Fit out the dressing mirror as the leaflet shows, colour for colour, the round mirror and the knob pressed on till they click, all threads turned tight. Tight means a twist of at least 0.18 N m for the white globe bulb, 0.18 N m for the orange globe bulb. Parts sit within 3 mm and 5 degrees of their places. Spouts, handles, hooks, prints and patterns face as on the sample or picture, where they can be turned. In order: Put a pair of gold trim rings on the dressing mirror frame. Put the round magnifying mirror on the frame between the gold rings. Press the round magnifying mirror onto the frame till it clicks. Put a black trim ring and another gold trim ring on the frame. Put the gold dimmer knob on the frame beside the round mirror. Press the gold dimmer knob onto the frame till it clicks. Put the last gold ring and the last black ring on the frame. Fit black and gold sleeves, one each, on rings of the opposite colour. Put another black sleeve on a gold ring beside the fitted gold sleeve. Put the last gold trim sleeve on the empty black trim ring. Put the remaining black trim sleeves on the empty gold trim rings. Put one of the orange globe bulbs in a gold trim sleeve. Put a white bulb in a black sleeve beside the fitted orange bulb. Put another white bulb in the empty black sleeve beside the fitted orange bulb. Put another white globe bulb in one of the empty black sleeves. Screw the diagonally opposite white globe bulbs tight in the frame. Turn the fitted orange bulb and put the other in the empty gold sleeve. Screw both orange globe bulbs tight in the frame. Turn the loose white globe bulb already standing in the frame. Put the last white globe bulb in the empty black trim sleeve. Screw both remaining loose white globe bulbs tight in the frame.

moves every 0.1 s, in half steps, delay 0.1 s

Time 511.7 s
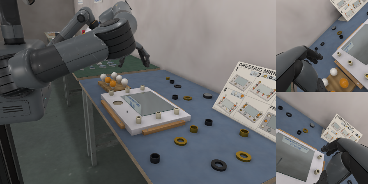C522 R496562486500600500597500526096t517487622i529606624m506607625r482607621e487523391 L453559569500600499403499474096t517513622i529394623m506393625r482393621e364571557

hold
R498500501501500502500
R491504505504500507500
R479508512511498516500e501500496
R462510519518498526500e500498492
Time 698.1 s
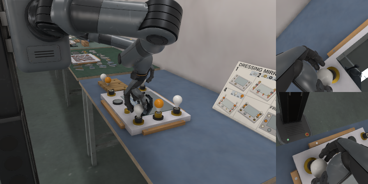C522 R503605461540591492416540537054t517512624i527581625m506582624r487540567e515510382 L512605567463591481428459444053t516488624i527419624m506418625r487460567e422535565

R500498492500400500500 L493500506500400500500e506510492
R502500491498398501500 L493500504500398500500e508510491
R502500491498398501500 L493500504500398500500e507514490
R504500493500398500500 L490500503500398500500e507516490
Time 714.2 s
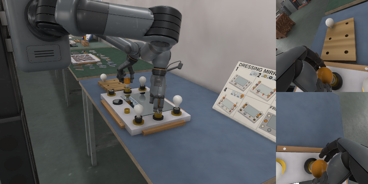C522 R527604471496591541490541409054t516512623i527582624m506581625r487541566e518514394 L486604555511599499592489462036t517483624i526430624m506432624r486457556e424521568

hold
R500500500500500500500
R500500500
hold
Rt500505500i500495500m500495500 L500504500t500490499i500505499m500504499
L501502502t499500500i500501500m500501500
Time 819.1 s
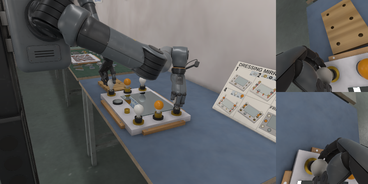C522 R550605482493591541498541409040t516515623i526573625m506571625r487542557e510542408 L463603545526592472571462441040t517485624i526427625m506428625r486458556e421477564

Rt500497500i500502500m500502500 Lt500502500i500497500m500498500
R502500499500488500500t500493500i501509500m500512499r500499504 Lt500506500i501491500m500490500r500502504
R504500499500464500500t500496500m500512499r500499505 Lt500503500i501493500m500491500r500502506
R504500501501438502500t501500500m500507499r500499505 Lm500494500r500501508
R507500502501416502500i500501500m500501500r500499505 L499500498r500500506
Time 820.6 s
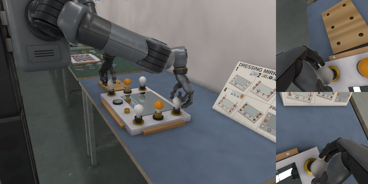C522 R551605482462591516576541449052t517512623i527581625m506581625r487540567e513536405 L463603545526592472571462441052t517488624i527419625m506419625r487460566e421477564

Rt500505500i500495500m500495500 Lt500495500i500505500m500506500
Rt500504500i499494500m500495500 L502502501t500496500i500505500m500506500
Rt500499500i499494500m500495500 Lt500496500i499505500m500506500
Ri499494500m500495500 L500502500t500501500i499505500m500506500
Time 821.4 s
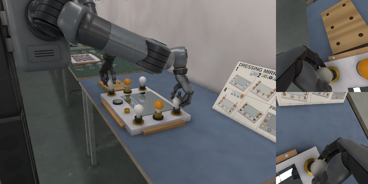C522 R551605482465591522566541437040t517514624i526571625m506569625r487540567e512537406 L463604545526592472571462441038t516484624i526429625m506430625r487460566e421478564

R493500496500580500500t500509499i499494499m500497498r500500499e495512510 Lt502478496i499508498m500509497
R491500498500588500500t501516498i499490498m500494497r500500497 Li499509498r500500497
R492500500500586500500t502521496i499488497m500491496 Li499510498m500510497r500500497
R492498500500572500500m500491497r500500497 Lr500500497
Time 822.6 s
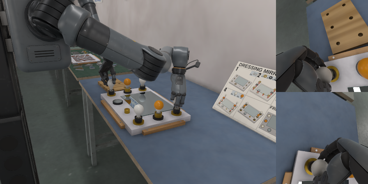C522 R551605482494591541494540409036t515517623i526570625m506569624r487541558e509543409 L463604545526592472571462441036t516482623i526429624m506430624r487458557e421478564

Rt500499500i500499500m500499500r500499501 L500496500t501500500i500501500m500501500r500501501
Ri500501500m500501500 Lt500501500i500499500m500499500
Rt500499500i500501500m500502500 Lt500501500i500498500m500499500
Rt500498500i500502500m500502500 Lt500502500i500498500m500498500
Rt500497500i500502500m500502500 Lt500503500i500498500m500498500
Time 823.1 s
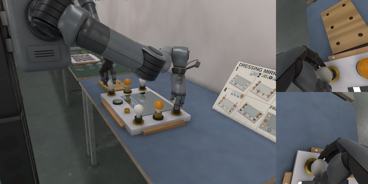C522 R550605482494591541494540409041t515515623i526572625m506571625r487540559e509543409 L464604545526592472571462441041t516484624i526426625m506427625r487459558e421477564

R500500500500488500500t501494500i501510500m500510500r500500503 Lt500506500i501493500m500490499r500501503
R504500499500466500500t501497500i501510499r500500505 Lt500503500r500501506
R506500500500440500500t501500500i501506499r500500506e510482491 Lm500494500
R509498502502418499500t501501500i500501500 Li500498500m500499500r500500505
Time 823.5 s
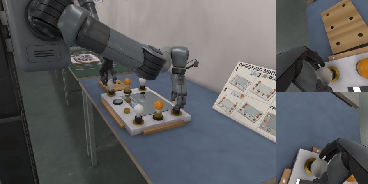C522 R550605482484591538517540410054t516511623i527582624m506581625r487540564e510541408 L463603545526592472571462441053t516488624i527420625m506418624r487460563e421477564

R509498502502406499500r500500503 L498498499
R507500502500404500500 Lr500500502
R506498507500402500500e511476488 L498500499r500500501
R504498507500402500500e511476487 L498500499
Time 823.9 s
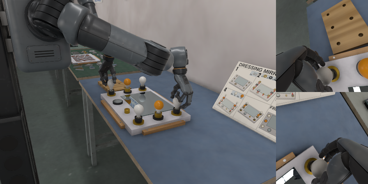C522 R552605483463591518572541444054t517511623i527582625m506581625r487540566e513537405 L463603545527592472571462441053t516488624i527419625m506418624r487460566e420477564

R502500506500422500500e507484490
R502500499500464500500
R500500500
hold
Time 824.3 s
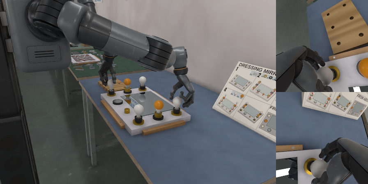C522 R552605483459591504587540473054t517511623i527581625m506581625r487540566e514534404 L463603545526592472571462441053t516488624i527419625m506418624r487460566e420477564

hold
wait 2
R499500498
hold
hold
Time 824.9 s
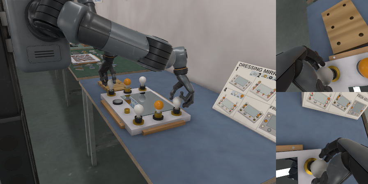C522 R552605483459591504587540473054t517511623i527581625m506581625r487540566e513535404 L463603545526592472571462441053t516488624i527419625m506418624r487460566e420477564

hold
R498502501 L500502500500476500500e480522516
L502504499500448500500e461544530
L499502498500424500500e449556533
L497500497500406500500e449556527
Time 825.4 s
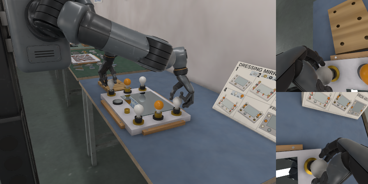C522 R551606483459591504587540473054t517511623i527581625m506581625r487540566e513535404 L463604545533592480584461461053t516488624i527419625m506418624r487460566e414485569

L496500495500398500500
R500498500500496500500 L500500492498398501500
R502498499500480500500 L504498491498398501500
R502500501500460500500 L504500493500398500500
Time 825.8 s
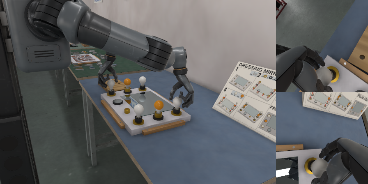C522 R551605483459591503588540476054t517511623i527581625m506581625r487540566e514534404 L463604544538592508587461531053t516488624i527419625m506418624r487460566e408491572

R502500506501436502500 L504500493500398500500e488500501
R498500509501420502500 L505500495500396500500
R498500507500414500500 L505500496500398500500
R497500505500414500500 L507498496498398501500e480500502
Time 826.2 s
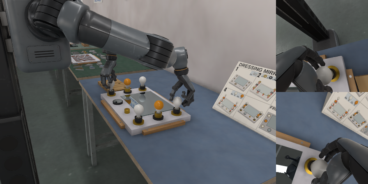C522 R552606483462591482589541522054t517511623i527581625m506581625r487540566e514533403 L464604544522592534539460583053t516488624i527419625m506418624r487460566e405491572

R497500503500414500500e505484495 L507498496498398499500e482500501
R495500505500414500500 L508500498500396500500e480504504
R495498505500428500500 L506500500500396500500e478508502
R497500503501448502500 L507500502500398500500
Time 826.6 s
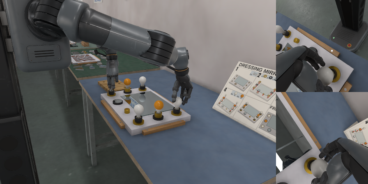C522 R551606484481591463558541570054t517511623i527581625m506581625r487540566e515530402 L465604544492591540470460586053t516488624i527419625m506418624r487460566e401492573

R498500501501472502500 L507500502500396500500
R500498500 L505498503500398500500
L504500505500398500500
R499500498500500500500 L502500508500396500500e490514501
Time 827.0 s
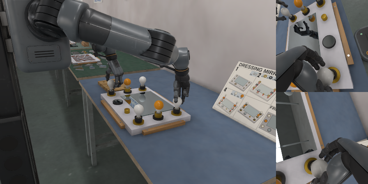C522 R551606484487591461544541580054t517511623i527581625m506581625r487540566e515530402 L465604544467591524418460540053t516488624i527419625m506418624r487460566e396496573

L502500508499394502500e496510501
L502500508499394502500e499508502
L500500506501396502500e501510502
L498500507501396502500
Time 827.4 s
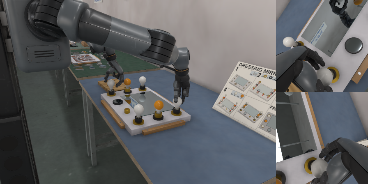C522 R551606484487591461544541580054t517511623i527581625m506581625r487540566e515529402 L465604545459591493414459469053t516488624i527419625m506418624r487460566e396498574

L496500507501396502500
L493500506501396502500e511504501
L493502504501398502500
L495500504501398502500
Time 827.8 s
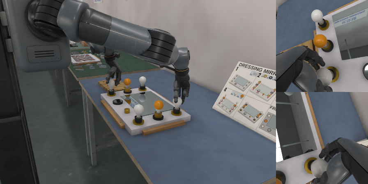C522 R551605484487591461544541580054t517511623i527581625m506581625r487540566e515529402 L464604546476591466462459417053t516488624i527419625m506418624r487460566e397499574

L492500502501398502500
L492500502501400502500e511500501
L494500500501416502500
L496500499500438500500
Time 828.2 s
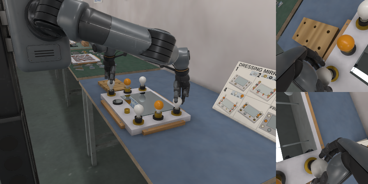C522 R551606484487591461544541580054t517511623i527581625m506581625r487540566e515529402 L464604546505591459528459413053t516488624i527419625m506418624r487460566e399500574

L496500499500466500500
hold
hold
hold
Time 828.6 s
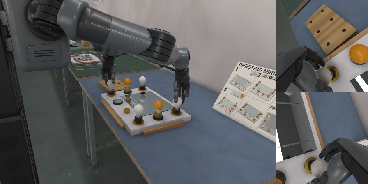C522 R551606484487591461544541580054t517511623i527581625m506581625r487540566e515529402 L463604546514591461547459421053t516488624i527419625m506418624r487460566e399501574

Le494514500
L502500499e482524503
Le484532501
Le480532502
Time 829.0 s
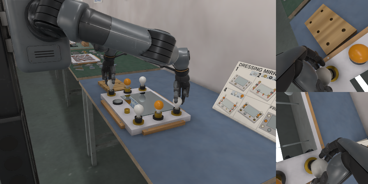C522 R551606484487591461544541580054t517511623i527581625m506581625r487540566e515530402 L464604545514591461546459421053t516488624i527419625m506418624r487460566e396505574

Le480534502
Re501498502 Le481532499
L500500500e485530498
Le480534497
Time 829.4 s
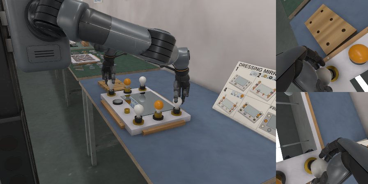C522 R551606484487591460544541580054t517511623i527581625m506581625r487540566e515529402 L464604546514591461546459421053t516488624i527419625m506418624r487460566e392512574

Le480540495
Le482536495
L500500500
hold
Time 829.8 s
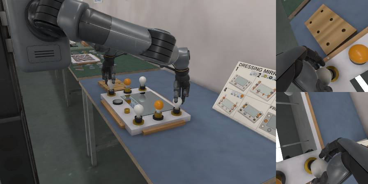C522 R551606484487591461544541580054t517511623i527581625m506581625r487540566e515529402 L463604546513591461546459421053t516488624i527419625m506418624r487460566e389519573

R500500500
L500500500
hold
Rt500505500i500496500m500495500 Lt501495500i500504500m500504500
R498498501i500495500 Li500505500m500505500
Rt500505500i500495500m500495500 L498500499t500495500i500505500m500505500
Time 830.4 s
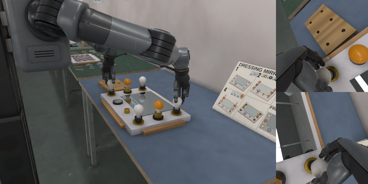C522 R551606484487591461544541580049t517514623i526579625m506579625r487540566e515529402 L464604546514591461546459421048t517486624i526421625m506420624r487460566e389518573

Rt500504500i500495500m500495500 Lt500496500i499505500m500505500
Rt500499500i499494500m500495500 Lt500496500i499506500m500505500
Ri499494500m500495500 L499500498t500501500i499506500m500505500
R500500500500508500500i499494500m500495500 L500500500500508500500i499506500m500505500
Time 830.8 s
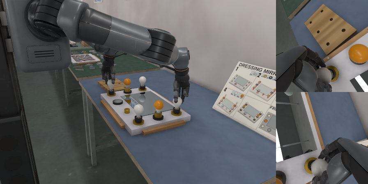C522 R551605484487591461544541580041t517515623i526573625m506572625r487540566e515529402 L463604545514591461546459421039t517483624i526428625m506427624r487460566e389518573

R502500499500530500500i500500499m500495500 L502500499500532500500t500496500i500502500m500501500
R503500497500554500500t500502500i500497499m500499499 L506498498500558500500t500487498i500505499m500502499r500500498
R504500493499576498500t501510499i500494499m500496498r500500499 L507498496499584498500t501479496i499508498m500505498r500500497
R504500491499590498500t502516498i499492499m500494498r500500497e496510501 L508500498501600498500t501479495i499510497m500508497r500500497
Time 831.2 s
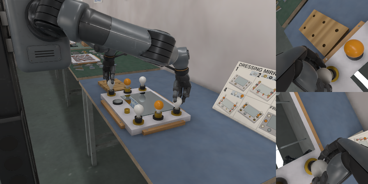C522 R551605484476591466566541563039t516515623i526571624m506570625r487540566e515531402 L464604545500591458520459411037t517482624i526429625m506428625r487460565e388517573

R504500491500596500500t502515498i499491498m500493498e497508505 L508500498501604498500t501479496i499512497m500510497r500500497
R504500491500600500500t504516498i499490498m500491498r500500497e496510507 L505500496502606499500r500500497
R501500489499600498500t507517498i499489498m500490497r500500497e496514507 L505498495502606499500r500500497
R498500492498598499500t510518497i499489497r500500497e492516509 L505498495499606498500r500500497
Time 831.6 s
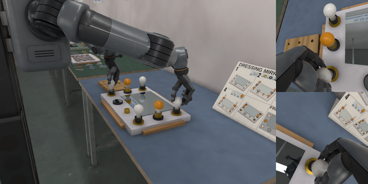C522 R552606483459591491591541504035t510518623i526570625m506568624r487540563e514533403 L464604545471591471451459423036t517481624i526430625m506429624r487460561e387515573

R495500495498600501500t512519497i499489497m500494498r500500497e491518513 L504500493499606498500
R494500500500592500500t513518497r500500497 L502500493499606498500t503479495r500499498
R496500507499574498500 L502500493499606498500
R499502511499552498500t515514498i499489497r500501498 L501500496499606498500
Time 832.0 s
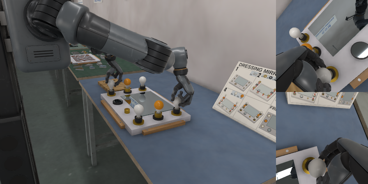C522 R551605481463591518573541445027t509523622i526569624m506562622r487540559e512537404 L464604544458591501411459483035t516481624i526430625m506428624r487459558e387512574

R501502512500528500500t517513498i499488497 L501500496499606498500r500499499
Rt510512499i499491498r500501499 L501500496499604498500
Rr500501499 L499500496499604498500
Rr500501499 L499500496499606498500
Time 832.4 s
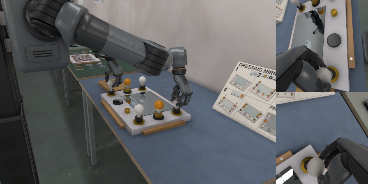C522 R550605481466591524562540433023t507526621i526569625m506561622r487541557e512538405 L464604544471591530425459552035t517481624i526429625m506428624r487458557e387509574

Rt512510499i499490498r500501499 L498500499499608498500
R506502513e501500510 L498500499500606500500e517488501
Re502496506 L498500501500608500500
L499500502500606500500
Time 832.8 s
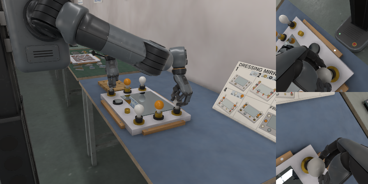C522 R550605481466591523562540433023t506526621i526569625m506561622r486543556e512538405 L463604544502591542486459590035t518481624i526429625m506429624r487458557e390507574

R506502513 L497500503500606500500
L497502505500606500500
L499502504499606502500t500479495r500499499
L500500506501606502500
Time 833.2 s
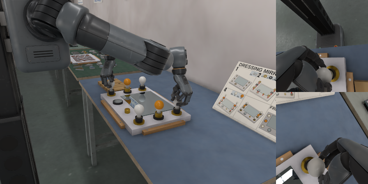C522 R550605481466591523562540433023t506526621i526569625m506561622r486543556e512538405 L462604544532591528555458572035t518481624i526429625m506429624r487458557e393508574

L500502506500606500500e515496500
L502502506500608500500
L504500507501608502500
L504500505501598502500
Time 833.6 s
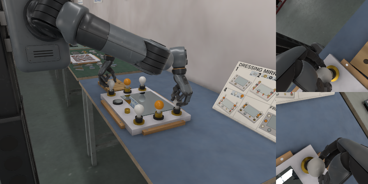C522 R550605481466591523562540433023t506526621i526569625m506561622r486543556e512537405 L463604545542591497590458510035t518481624i526429625m506429624r486457556e395507574

L503502503501580502500t499479495
L502502501500556500500
L502500499500530500500
hold
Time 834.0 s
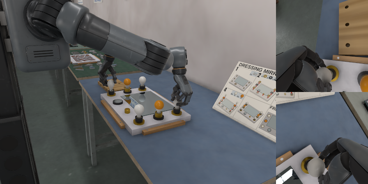C522 R550605481466591523562540433023t506526621i526569625m506561622r486543556e512537405 L463604545535591476583459464035t518481623i526429625m506429624r486457556e395507574

hold
Rt509509499i499492498 L499500498t499483497i499511498m500508498
R508500512t504504500i500496499 Lt499493499i500504499m500504499
Rt500499500i500501500m500501500 Lt500501500i500499500m500499500
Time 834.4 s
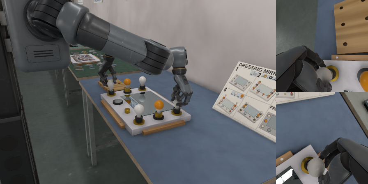C522 R550605481466591523562540432023t505526621i526569625m506561622r486543556e512537405 L463604545534591476583459462036t518481624i526429625m506428625r486457556e395507574

Rt501499500i500501500 Lt500501500i500499500
Rt502498500i500502500m500502500 Lt500501500i500499500m500499500
R505498509t503497500i500502500m500503500 L500500500501496502500t500502500i500498500m500498500
R504496507t504495501i500504500m500506500r500500501 L498502499501474502500t500504500i500496500m500495500r500500501
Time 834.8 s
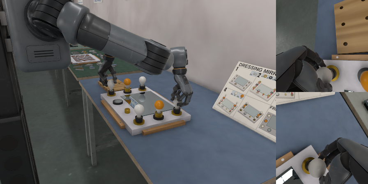C522 R551605482466591524562540432029t503523621i526572625m506564622r486543556e512537406 L463604545534591476583459463041t518483624i526426625m506426625r486457556e395507574

R504492505t508489502i501508500m500516501r500499505 L498502499501450502500t499507500i501490500m500492500r500501505
R503478503t509482502i501513500m500523501r500497506 L499502496500424500500t499504500i501493500
R500464500500498500500t510483502i501513500m500521501r500498507 L500500494500406500500t499502500r500501505
R501448489500488500500t506492501m500509501r500499505 L499498490499398502500t499500500r500501505e496496499
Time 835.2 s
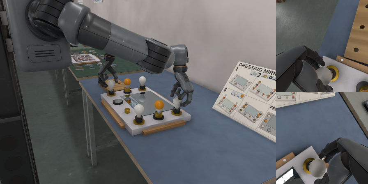C522 R551601482467591524562540433064t514506623i527585625m506587624r487540563e513536405 L463604545541591497591459511054t518488624i527418625m506418625r487458561e394508574

R504436478500478500500r500500504 L501498489499396502500i500501500r500501504e496492501
R509434464501466502500t500502500 L504500493500396500500r500501503
R512440453501458502500t500501500m500499500 L504500493500396500500
R510444447500456500500 L505500495499396502500
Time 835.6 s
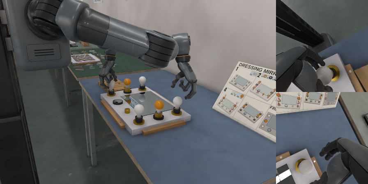C522 R553587474462591515576540450068t516505624i527588625m506589625r487540566e515529395 L463604544531591527556459572054t517488624i527418625m506418625r487460566e393508574

R509448452500458500500 L505498496498398501500r500500501
R507458460501466502500 L503500497500396500500
R504470472501476502500 L506500498500396500500
R502486485498486501500 L508500500498398501500e487498499
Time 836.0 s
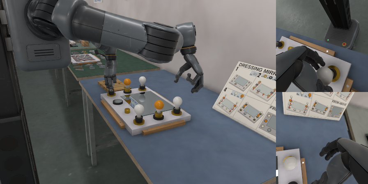C522 R554578465459591505587541471068t516505624i527589625m506589624r487540566e514523385 L464604544503591542488459590054t517488624i527419625m506418625r487460567e390508574

L509500502498396501500e489500499
R502500499500500500500 L507500502498396501500e487502499
L505500503498396501500
L505498505500398500500
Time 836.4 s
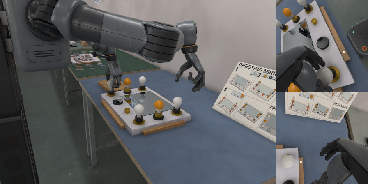C522 R555577464459591504587540473068t516505624i527589625m506589624r487540566e514523385 L464604544473591531427459555053t517488624i527419625m506418625r487460567e388509574

L504500505500396500500
L504500507498394501500
L502500508498394501500
L500500508501396502500
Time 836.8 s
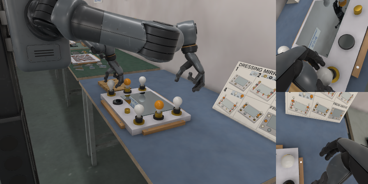C522 R555577464459591504587540473068t516505624i527589625m506589624r487540566e514523385 L464604545459591502410459487053t517488624i527419625m506418625r487460567e386512573

L498500507501400502500e506512500
L498500507500416500500
L499500504500436500500
R500498500 L498500501500466500500
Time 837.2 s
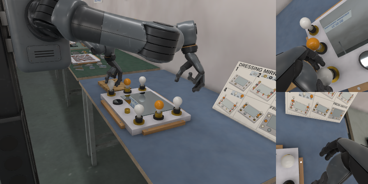C522 R555577464459591504587540473068t516505624i527589625m506589624r487540566e514523385 L464604545465591477435459436053t517488624i527419625m506418625r487460567e387514573

L500500500500488500500
hold
hold
L499500498t500495500i500504500m500505500
hold
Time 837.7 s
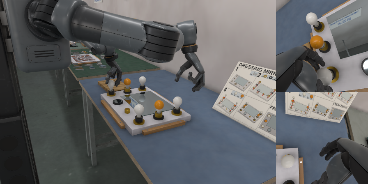C522 R555577464459591504587540473068t516505624i527589625m506589624r487540566e514523385 L464604545467591476439459432053t517488624i527419625m506418625r487460567e387515573

Lt500495500i500505500m500506500
Lt500496500i499507500m500506500
Lt500501500i499507500m500506500
L500500500500504500500i499508500m500506500
